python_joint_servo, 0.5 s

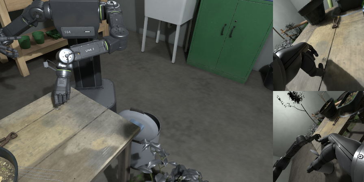R joints -12 55 32 126 -65 60 -120, 400 -250 881, -5 99 -9, 96 2 -29, 81, tips 13 -10 103, 18 89 104, 3 90 105, -11 90 102, -24 88 86. L joints 81 8 -86 71 49 -66 73, 632 -64 710, 0 -18 -98, -100 0 0, 15, tips 14 -20 90, 14 -59 92, 5 -37 62, -8 -34 55, -18 -32 50. Torso joints 478. Camera 1313 146 1292, -77 15 -62, 16 99 5
right.servo_j([-0.215, 0.956, 0.554, 2.195, -1.136, 1.051, -2.092])
right.gripper.move(0.081)
right.move_thumb(0.013, -0.010, 0.103)
right.move_index(0.018, 0.089, 0.104)
right.move_middle(0.003, 0.090, 0.105)
right.move_ring(-0.011, 0.090, 0.102)
right.move_little(-0.024, 0.088, 0.086)
left.servo_j([1.408, 0.147, -1.503, 1.248, 0.860, -1.149, 1.281])
left.gripper.move(0.015)
left.move_thumb(0.014, -0.020, 0.090)
left.move_index(0.014, -0.059, 0.092)
left.move_middle(0.005, -0.037, 0.062)
left.move_ring(-0.008, -0.034, 0.055)
left.move_little(-0.018, -0.032, 0.050)
torso.move(0.478)

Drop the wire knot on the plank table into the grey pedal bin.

left.servo_j([1.410, 0.094, -1.525, 1.176, 0.844, -1.179, 1.281])
left.gripper.move(0.016)
left.move_middle(0.005, -0.037, 0.063)
left.move_little(-0.017, -0.032, 0.050)
